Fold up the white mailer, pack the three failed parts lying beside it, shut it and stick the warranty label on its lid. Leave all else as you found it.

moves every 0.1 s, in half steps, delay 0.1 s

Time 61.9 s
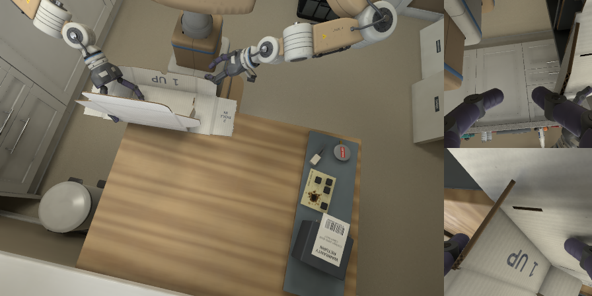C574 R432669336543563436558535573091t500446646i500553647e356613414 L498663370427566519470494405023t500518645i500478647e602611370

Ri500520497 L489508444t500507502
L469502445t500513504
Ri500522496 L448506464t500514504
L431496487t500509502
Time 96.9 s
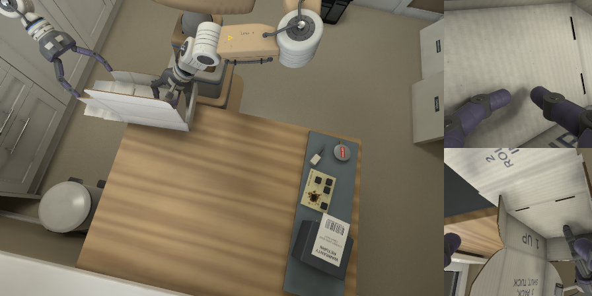C574 R408653353556567452565500576109t500437646i500563647e343594435 L458672347447584487418453532018t500520646i500485644e547596345

hold
R509506518t500512500i500488500 Li500456504
R520518547500498500500t500504500i500494501
R525534555t500511501i500483502
R522552533498498500500t500504500i500496500 Li500456504
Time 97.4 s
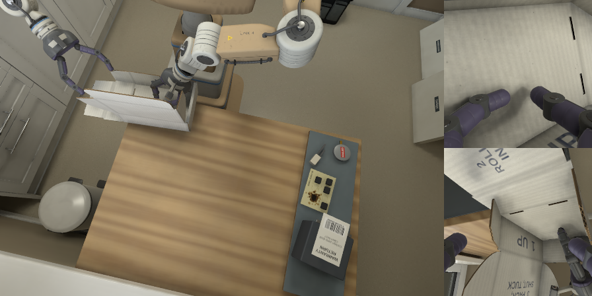C574 R410656358556567452565500576095t500444646i500556647e343594438 L458672347447584487418453532019t500520646i500485644e547596345

R518552499500498500500t500505499 Li500456504
R514526459500496500500t500498499i500501499
R511506437500492500500t500500499
R513498429500486500500t500503501i500491500
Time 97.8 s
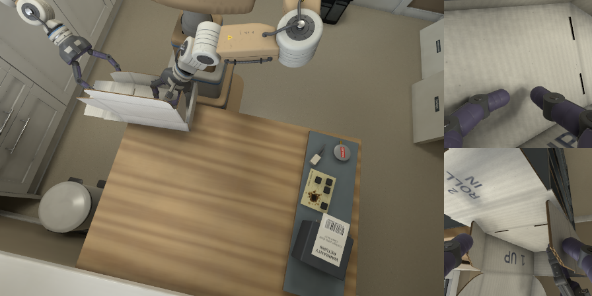C574 R413665358558567453563500578087t500448646i500552647e344599435 L458672347447584487418453532019t500520646i500484644e547596345

R515496443500478502500t500505500i500489500 Li500455504
R520496467500468502500t500506500i500487500e519498437
R525498489500460500500t500498500i500504500
R528498501500458500500t500497500i500508500
